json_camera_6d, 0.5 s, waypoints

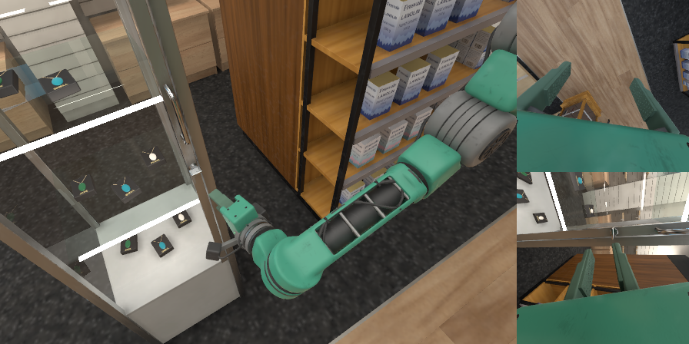R -90 59 663, -59 -39 70, -30 -71 -64, 31. L 364 252 196, -5 66 75, 22 -73 65, 104. Base. Camera 1513, -6 -65 -76
{"right": {"position": [-0.090, 0.059, 0.663], "rotation": [-0.751, 0.588, -0.301, -0.296, -0.707, -0.642], "gripper": 0.031}, "left": {"position": [0.364, 0.252, 0.196], "rotation": [-0.975, -0.195, 0.109, 0.218, -0.727, 0.651], "gripper": 0.104}, "base": [0.000, 0.000, 0.000]}

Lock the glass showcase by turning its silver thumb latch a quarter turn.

{"right": {"position": [-0.115, 0.027, 0.694], "rotation": [-0.854, 0.428, -0.297, -0.065, -0.654, -0.754], "gripper": 0.031}, "left": {"position": [0.364, 0.252, 0.196], "rotation": [-0.975, -0.194, 0.110, 0.218, -0.728, 0.650], "gripper": 0.104}, "base": [0.000, 0.000, 0.000]}
